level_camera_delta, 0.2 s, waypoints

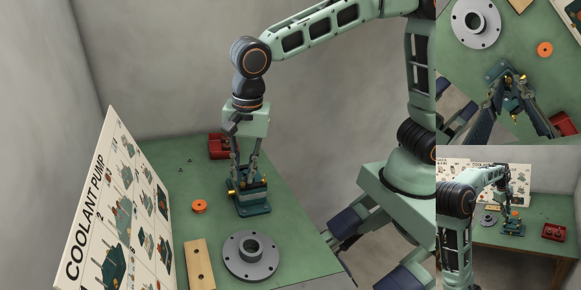R 55 402 496, -1 100 0, -97 -1 26, 22. Base. Camera 522, -1 54 84, 100 2 0

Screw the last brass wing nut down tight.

R500503500500495500500 B500500500
